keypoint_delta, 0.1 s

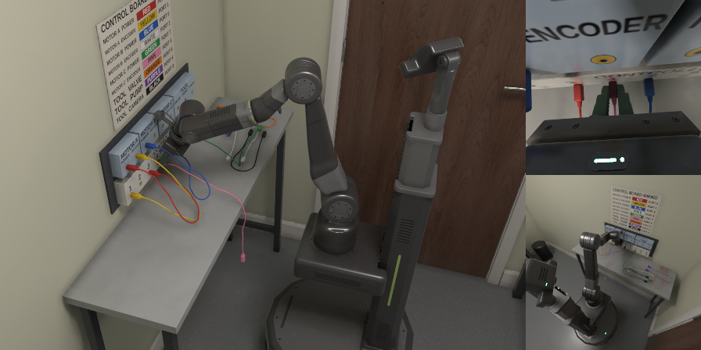R -309 1065 1481, -48 86 15, 30 0 95, 13. Base. Camera 1177, 1 60 80, 100 -1 0

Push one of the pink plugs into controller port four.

R499500499496499489505498515 B500500500
